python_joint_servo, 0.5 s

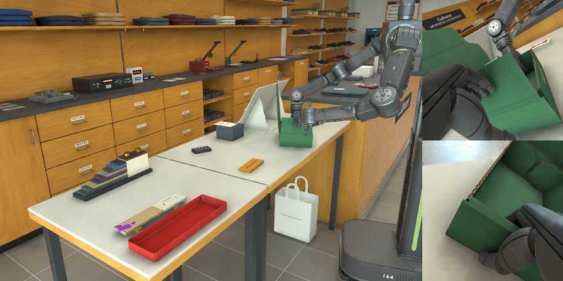R joints 49 21 -76 51 96 -60 -76, 495 -98 816, -11 -11 -99, -6 99 -10, 6, tips 14 29 104, 18 47 105, 4 49 104, -10 50 102, -24 49 92. L joints 10 46 -29 87 116 -49 -78, 449 192 910, 9 -48 -87, -43 77 -47, 60, tips 12 -3 105, 17 -75 105, 3 -76 105, -10 -76 102, -23 -77 91. Torso joints 860. Base. Camera 298 1811 1372, 34 -89 -31, -94 -35 -3
right.servo_j([0.859, 0.363, -1.324, 0.893, 1.672, -1.041, -1.319])
right.gripper.move(0.006)
right.move_thumb(0.014, 0.029, 0.104)
right.move_index(0.018, 0.047, 0.105)
right.move_middle(0.004, 0.049, 0.104)
right.move_ring(-0.010, 0.050, 0.102)
right.move_little(-0.024, 0.049, 0.092)
left.servo_j([0.172, 0.808, -0.513, 1.519, 2.022, -0.857, -1.369])
left.gripper.move(0.060)
left.move_thumb(0.012, -0.003, 0.105)
left.move_index(0.017, -0.075, 0.105)
left.move_middle(0.003, -0.076, 0.105)
left.move_ring(-0.010, -0.076, 0.102)
left.move_little(-0.023, -0.077, 0.091)
torso.move(0.860)
base.move(0.000, 0.000, 0.000)

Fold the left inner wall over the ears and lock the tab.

right.servo_j([0.853, 0.339, -1.322, 0.835, 1.684, -1.054, -1.345])
right.gripper.move(0.000)
right.move_thumb(0.013, 0.037, 0.102)
right.move_index(0.018, 0.043, 0.103)
right.move_middle(0.004, 0.048, 0.104)
right.move_ring(-0.011, 0.049, 0.101)
right.move_little(-0.023, 0.048, 0.091)
left.servo_j([0.276, 0.581, -0.519, 1.268, 2.084, -1.059, -1.647])
left.move_index(0.018, -0.076, 0.105)
left.move_middle(0.003, -0.075, 0.105)
